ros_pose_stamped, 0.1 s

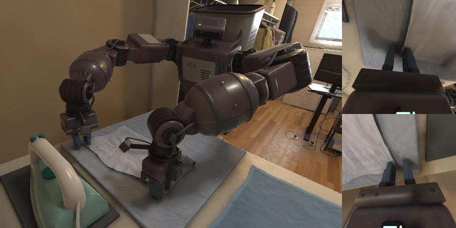R 802 -39 30, 0 -1 -100, 99 -12 0, 22. L 763 280 32, 0 0 -100, -99 -15 0, 22. Camera 1033 495 395, -72 -55 -42, -64 76 10
right_pose: {position: {x: 0.8024, y: -0.0387, z: 0.0303}, orientation: {x: 0.748, y: 0.664, z: -0.002, w: 0.005}}
right_gripper: {position: 0.0216}
left_pose: {position: {x: 0.7627, y: 0.2799, z: 0.0318}, orientation: {x: -0.758, y: 0.653, z: 0.002, w: 0.001}}
left_gripper: {position: 0.0225}

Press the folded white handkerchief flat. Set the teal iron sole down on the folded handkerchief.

right_pose: {position: {x: 0.8070, y: -0.0390, z: 0.0253}, orientation: {x: 0.748, y: 0.664, z: -0.001, w: 0.006}}
left_pose: {position: {x: 0.7679, y: 0.2809, z: 0.0271}, orientation: {x: -0.758, y: 0.653, z: 0.001, w: 0.002}}
